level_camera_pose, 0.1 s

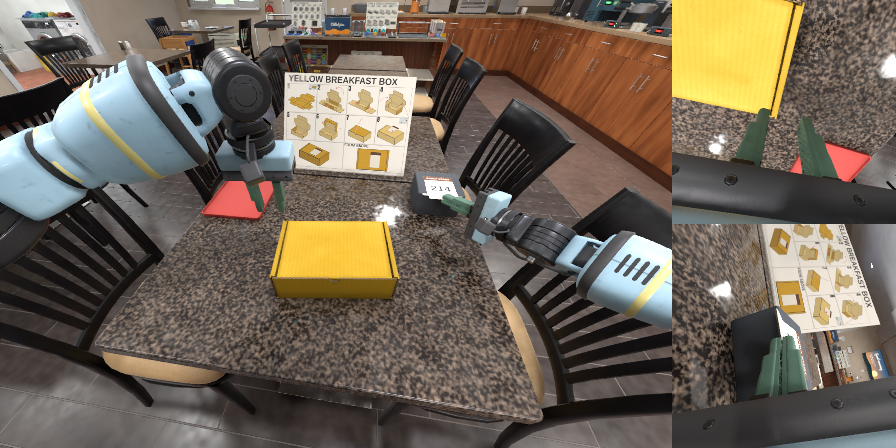R 279 376 476, -54 17 82, 2 -98 21, 0. L -125 295 360, 0 100 8, -100 0 1, 30. Base. Head 0 44. Camera 1219, 0 69 72, 100 0 0
R570594369446517582502402521000 L469574340500600508400500501030 B500500500 E500500

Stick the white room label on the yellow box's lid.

R570594369446517582502402522000
